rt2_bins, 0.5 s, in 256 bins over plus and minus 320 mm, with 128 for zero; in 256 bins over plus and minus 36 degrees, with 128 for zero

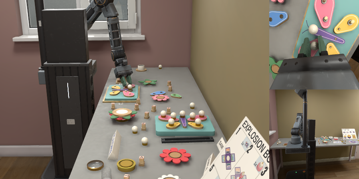R -125 -328 60, -52 -30 -80, -50 86 0, 24. Base. Camera -1972 -455 612, 95 4 -30, 4 -100 -2

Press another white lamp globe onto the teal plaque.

0 128 128 127 127 129 128 157 128 128 128
